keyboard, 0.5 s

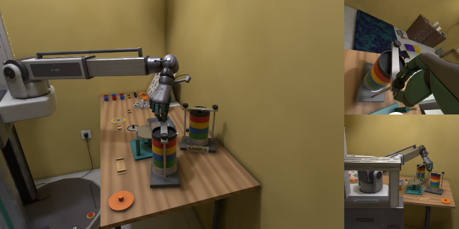R -35 359 784, 0 100 -1, -38 -1 -92, 24, tips 14 28 122, 24 67 123, 7 66 123, -9 31 79, -18 32 70. Base. Camera 1376, 0 40 91, 100 0 0

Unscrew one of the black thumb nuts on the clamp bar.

> a1 s2 i1 q58 x18 thumb 2 17 -6 index -1 -7 -2 middle -1 -7 -3 ring 0 -1 -3 little 1 -1 -4
